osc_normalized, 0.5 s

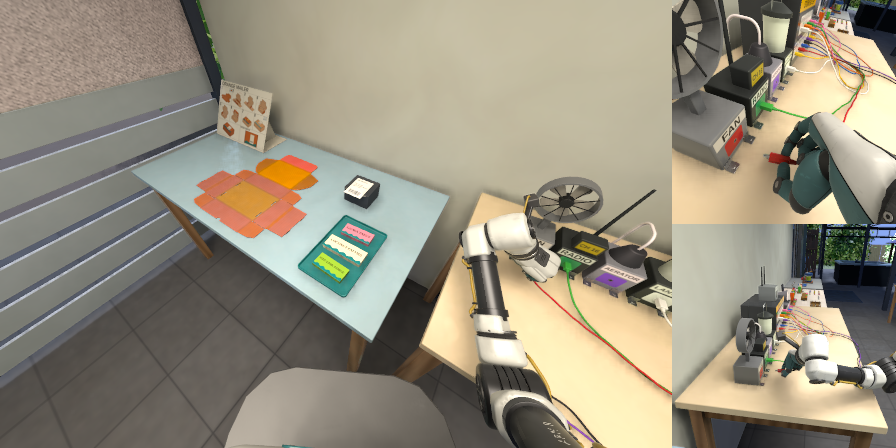R 474 -487 50, 41 -23 -88, -49 -87 0, 1, tips 16 35 106, 19 56 107, 7 45 62, -10 43 56, -22 42 51. Base. Camera 94 2 582, 67 6 -74, 8 -100 -1

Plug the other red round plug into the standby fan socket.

[0.100, -0.115, -0.107, -0.020, -0.038, -0.157, 1.00, 0.000, 0.000, 0.000, 0.000, 0.000, 0.000, 0.000, 0.000, 0.000, 0.000, 0.000, 0.000, 0.000, 0.000, 0.000, 0.001, 0.000, 0.000]
